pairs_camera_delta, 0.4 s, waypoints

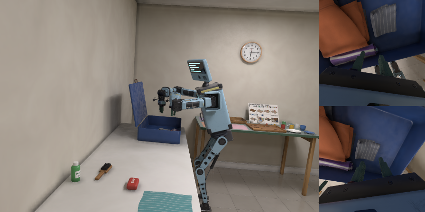R 22 63 2474, -1 98 18, -37 -17 91, 40. L 142 89 2348, -11 98 19, 58 -10 81, 40. Base. Camera 662, 6 -99 -16

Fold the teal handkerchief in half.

R: position x=+26 y=-9 z=+30 rotation rx=+0.0 ry=-15.1 rz=-1.0 | L: position x=-22 y=-4 z=-20 rotation rx=-2.4 ry=+15.0 rz=+1.3 | base forward=+0 left=+0 turn_left=+0.0
